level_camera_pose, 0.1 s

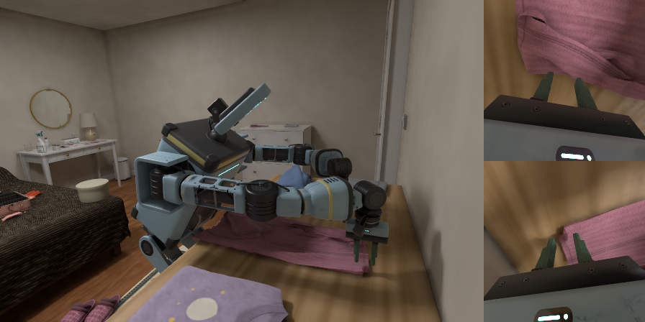R 354 499 724, 1 100 -1, -90 1 43, 34. L 355 482 970, 0 100 0, -90 0 43, 42. Base. Camera 1333, -1 24 97, 100 4 0
R589625431501600499410501543034 L589620492500600500410500543042 B500500500

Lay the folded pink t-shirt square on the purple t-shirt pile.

R589625431501600499410501543036 L597621488501600500410501543041
